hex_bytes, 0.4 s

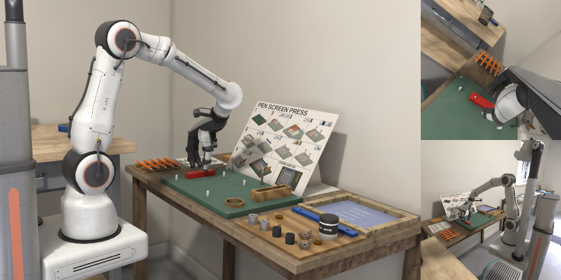R -25 399 1548, 0 100 0, -54 0 84, 38, tips 21 36 178, 34 99 180, 9 91 177, -14 57 93, -30 56 85. Base. Camera 455, 1 20 98, 100 -3 0

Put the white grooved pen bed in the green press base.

8008008008008008004858145EB7C57809E37B880E7024CB800800800800800800800800800
